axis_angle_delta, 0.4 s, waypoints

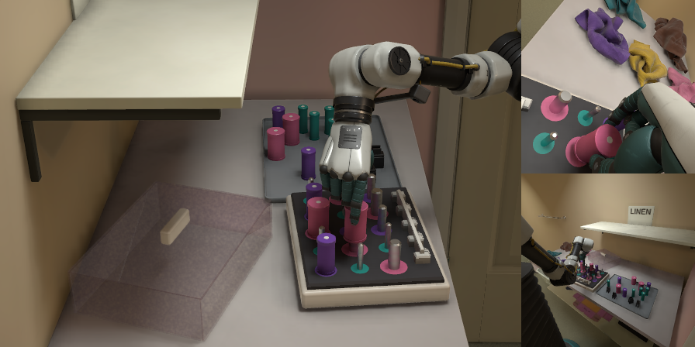R 512 -229 119, 0 0 -100, 70 72 0, 18, tips 15 24 124, 16 69 125, 7 45 63, -10 42 56, -22 41 51. Base. Camera 1256 705 826, -46 -75 -47, -85 53 -3

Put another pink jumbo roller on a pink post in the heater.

position: 0.0 0.0 -2.2; rotation: -0.68 -0.53 -0.50 0.2; gripper: 0.3; thumb: 0.0 0.7 -0.2; index: 0.0 -0.6 -0.1; ring: 0.0 0.0 0.0; little: 0.0 0.0 0.1
base: 0.0 0.0 0.0
